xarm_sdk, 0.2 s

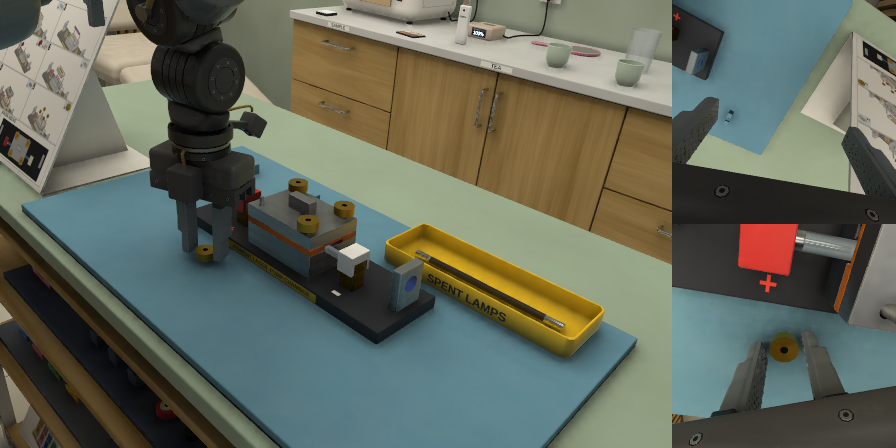R 526 -134 882, 0 0 -100, 13 -99 0, 32. L 626 70 1098, 0 0 -100, 0 100 0, 110. Camera 50 -554 1258, 78 40 -48, 49 -87 7
right.set_servo_cartesian([525.7, -133.5, 882.2, 180.0, 0.2, 7.6])
right.set_gripper_position(249)
left.set_servo_cartesian([626.4, 69.6, 1097.8, -180.0, 0.0, 180.0])
left.set_gripper_position(850)

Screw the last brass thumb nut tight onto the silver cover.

right.set_servo_cartesian([525.7, -133.5, 878.8, 180.0, 0.2, 7.5])
left.set_servo_cartesian([626.2, 69.5, 1097.8, -180.0, 0.1, 180.0])
